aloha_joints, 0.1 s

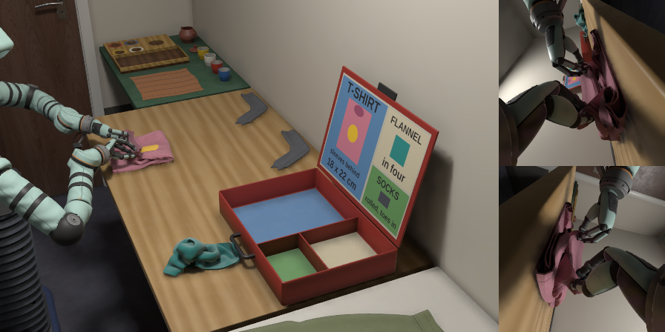R joints 52 45 -50 124 3 -54 24, 568 -39 831, 89 0 -46, 19 90 38, 0, tips 13 28 104, 18 40 105, 3 41 106. L joints 55 55 -54 126 1 -50 33, 570 72 832, 89 0 -45, -18 92 -36, 0, tips 13 -29 105, 18 -42 105, 3 -41 106. Torso joints 121. Base. Camera 236 -1924 1882, 31 80 -51, 93 -38 -2
[0.961, 0.962, -0.948, 2.201, 0.019, -0.881, 0.568, 0.00, 0.013, -0.029, 0.105, 0.018, -0.042, 0.105, 0.003, -0.041, 0.106, 0.899, 0.783, -0.867, 2.163, 0.060, -0.935, 0.427, 0.00, 0.013, 0.028, 0.104, 0.018, 0.040, 0.105, 0.003, 0.041, 0.106, 0.121, 0.000, 0.000, 0.000]

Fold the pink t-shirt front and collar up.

[0.931, 0.958, -0.949, 2.218, -0.067, -0.877, 0.549, 0.00, 0.019, -0.070, 0.080, 0.014, -0.014, 0.088, 0.005, -0.026, 0.097, 0.879, 0.793, -0.876, 2.181, -0.012, -0.908, 0.406, 0.00, 0.018, 0.066, 0.082, 0.013, 0.013, 0.088, 0.005, 0.025, 0.097, 0.121, 0.000, 0.000, 0.000]
